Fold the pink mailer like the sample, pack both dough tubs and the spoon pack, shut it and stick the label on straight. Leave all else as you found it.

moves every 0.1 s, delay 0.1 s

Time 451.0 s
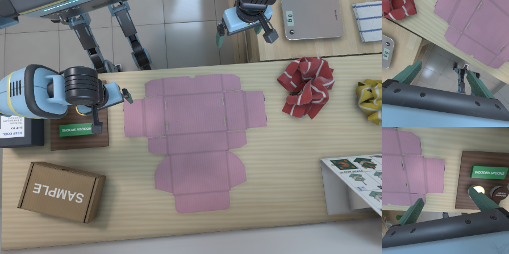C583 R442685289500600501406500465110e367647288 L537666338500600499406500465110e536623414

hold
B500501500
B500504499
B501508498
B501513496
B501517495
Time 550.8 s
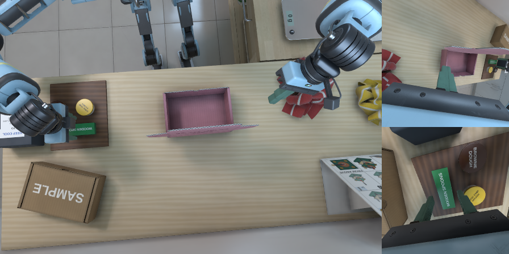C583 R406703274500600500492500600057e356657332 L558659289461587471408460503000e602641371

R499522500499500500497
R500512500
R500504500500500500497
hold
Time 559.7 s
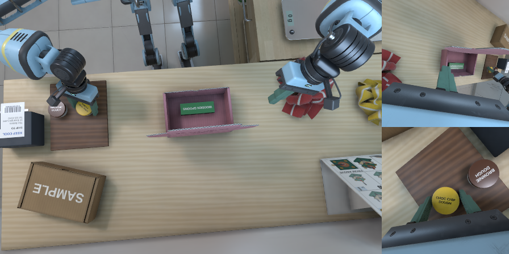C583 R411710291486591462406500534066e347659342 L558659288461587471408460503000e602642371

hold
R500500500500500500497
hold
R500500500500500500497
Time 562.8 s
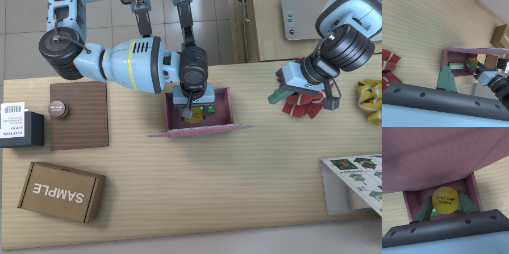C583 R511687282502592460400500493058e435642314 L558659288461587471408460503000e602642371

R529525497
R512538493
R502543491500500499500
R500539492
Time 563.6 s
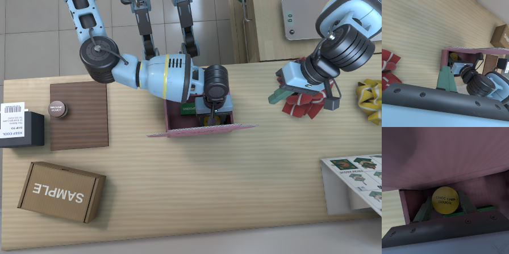C583 R522711279504591460400500491062e444655314 L558659288461587471408460503000e602642371

hold
hold
hold
R500477503
R499455507
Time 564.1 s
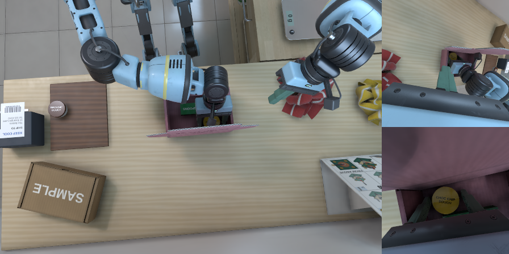C583 R522711279503592460400500491074e444655314 L558659288461587471408460503000e602642371

R495445509
R488451509
R470469504500502500500
R453488500500504500500
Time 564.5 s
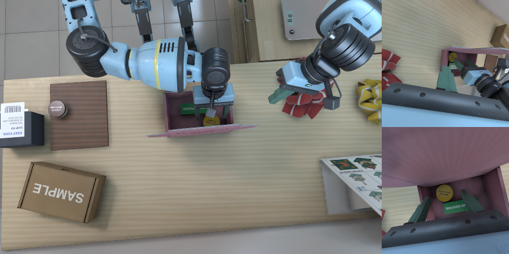C583 R518689283504591459400500491074e441644315 L558659289461587471408460503000e602642371

R445498497500504500500
R444500498500504500500e447496495
R444501498501504500500e448495499
R444501498501504501500e447499502
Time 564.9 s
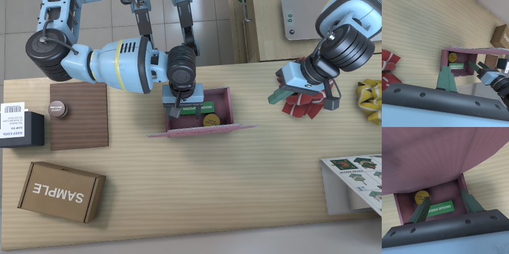C583 R495688281502591459400501497074e420641311 L558659288461587471408460503000e602641371

R444501498500504501500e450503504
R445501499500504500500e450502508
R444501500500504500500e450504511
R445503502501504500500e451506514
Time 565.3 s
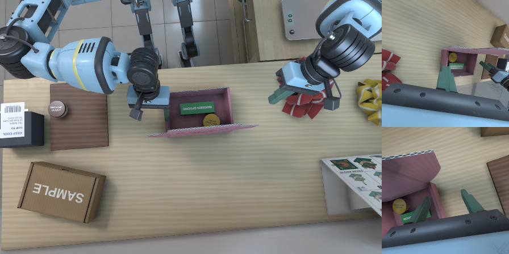C583 R471688280499591459400501503074e397642313 L558659288461587471408460503000e602641371

R445505505501504500500
R445506507500504501500
R446507508500505501500
R446508509501505500500
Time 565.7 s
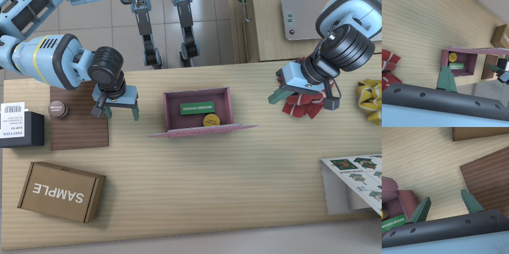C583 R447690282497591459400500509074e376645320 L558659288461587471408460503000e602642371

R446508510501505500500
R446508510500505501503e458511534
R446507509500505501500e461510537
R446507509500504500500
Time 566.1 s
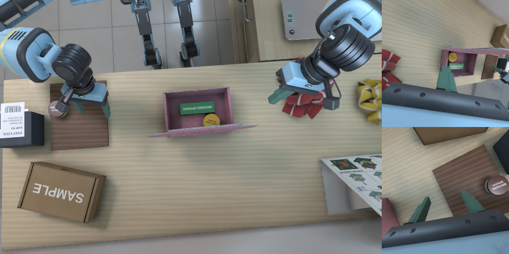C583 R423694285494591460401500516077e356650332 L558659288461587471408460503000e602641371

R446508509500504500500
R446508509500505500500
R446507509500505501500
R449507509501504501500
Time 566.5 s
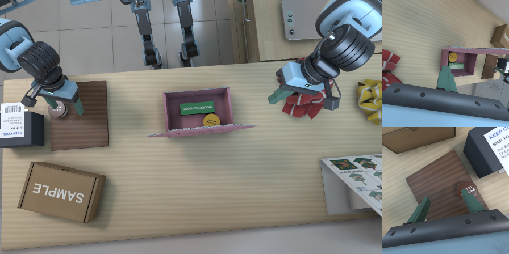C583 R400697288491591460403501522077e342657350 L558659288461587471408460503000e602641371

R468504506
R489501502500501500500
hold
hold
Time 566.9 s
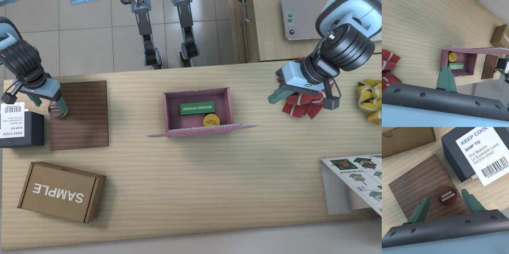C583 R388698290490591461403500525077e336662361 L558659288461587471408460503000e602641371

hold
hold
R499515497
R499529496
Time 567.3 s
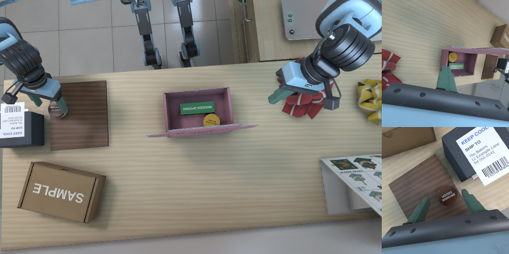C583 R389699290490591461403500525077e336662361 L558659288461587471408460503000e602641371

R498530497
R499522499500500500497
R500511500
R500503500500500500497
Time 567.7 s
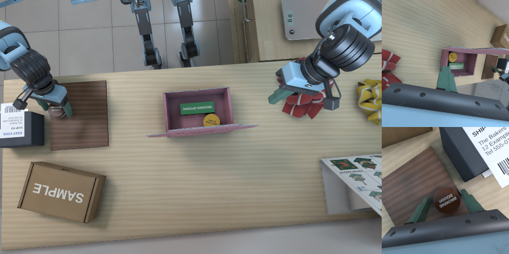C583 R388710289490591461403500525074e336664362 L558659288461587471408460503000e602641371

hold
R500500500500500500497
hold
R500500501500500500497
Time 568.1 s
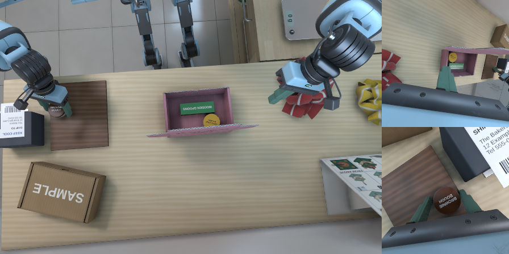C583 R388710289490591461403500525068e335664362 L558659288461587471408460503000e602641371

hold
R500500500500500500497
hold
R500500500500500500497
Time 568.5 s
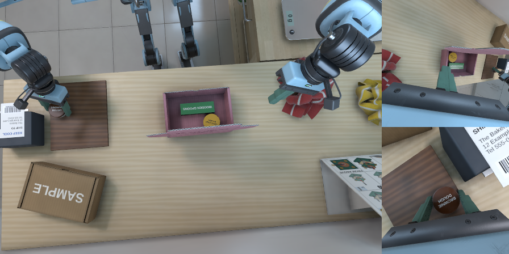C583 R388710289490591461403500525062e335664362 L558659288461587471408460503000e602641371

hold
R500500500500500500497
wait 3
R502478499 L489485497503500500500
R505457499 L478470494506500500500
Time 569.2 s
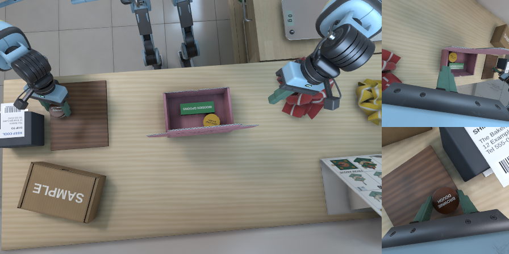C583 R388710289490591461403500525058e335664362 L558659288461587471408460503000e602641371

R516452497 L471464492508500500500
R529462495e514481471 L471467491508500500500
R542475492500496500500e519477466 L470473487506500500500
R549487490500493500500e523481463 L467480483504500501500
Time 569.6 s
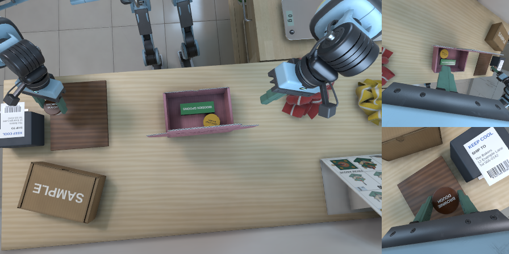C583 R395693288490591461403500525058e339658354 L547645285461590480408460499000e589632361

R551496490500493500500e527484462 L464491478
R552498490500494500500 L462496475501500500500
R550498491500495500500 L465503475
R548498492500495500500 L468504476
